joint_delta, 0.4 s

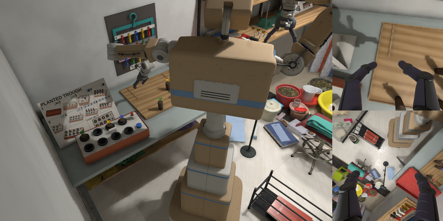R joints 153 33 -113 115 -84 52 74, 292 -251 528, 0 0 -100, 0 100 0, 126, tips 0 -74 146, 0 74 147. L joints 13 81 -42 120 -71 -51 -85, 251 559 167, 21 44 -87, 90 -44 0, 50, tips 0 33 146, 0 -33 146. Torso joints 661. Base. Camera -975 -89 1127, 70 27 -66, 31 -95 -5

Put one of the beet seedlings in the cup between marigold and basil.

R500500500501500500501500 L649361446441441451359500t500500500i500500500 B500500500
